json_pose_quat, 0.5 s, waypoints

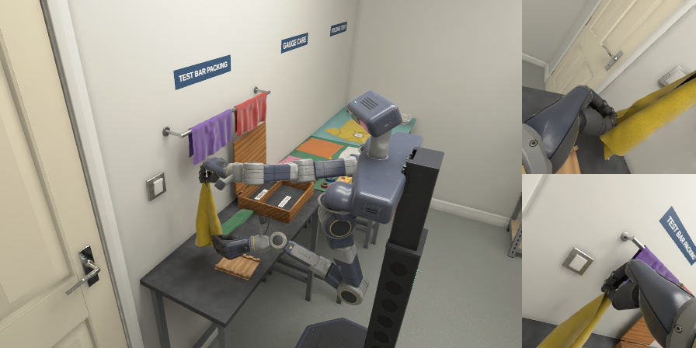R 555 261 1193, 58 -10 -81, 79 -14 59, 0, tips 13 53 118, 23 52 125, 4 58 127, -13 49 122, -28 51 110. L 513 271 961, 98 -14 -13, -15 -99 0, 0, tips 16 -42 124, 22 -51 126, 6 -47 125, -12 -47 122, -27 -49 109. Base. Camera -167 1131 1831, 43 -76 -48, -87 -50 1
{"right": {"position": [0.555, 0.261, 1.193], "rotation": [0.237, 0.728, 0.611, 0.201], "gripper": 0.000, "thumb": [0.013, 0.053, 0.118], "index": [0.023, 0.052, 0.125], "middle": [0.004, 0.058, 0.127], "ring": [-0.013, 0.049, 0.122], "little": [-0.028, 0.051, 0.110]}, "left": {"position": [0.513, 0.271, 0.961], "rotation": [0.047, 0.751, -0.056, 0.656], "gripper": 0.000, "thumb": [0.016, -0.042, 0.124], "index": [0.022, -0.051, 0.126], "middle": [0.006, -0.047, 0.125], "ring": [-0.012, -0.047, 0.122], "little": [-0.027, -0.049, 0.109]}, "base": [0.000, 0.000, 0.000]}

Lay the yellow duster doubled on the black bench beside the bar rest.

{"right": {"position": [0.555, 0.260, 1.193], "rotation": [0.237, 0.728, 0.610, 0.201], "thumb": [0.019, 0.073, 0.106], "index": [0.020, 0.035, 0.116], "middle": [0.005, 0.045, 0.120]}, "left": {"position": [0.513, 0.271, 0.962], "thumb": [0.020, -0.080, 0.102], "index": [0.018, -0.027, 0.114], "middle": [0.005, -0.037, 0.119], "ring": [-0.012, -0.048, 0.122]}, "base": [0.001, -0.026, 0.140]}
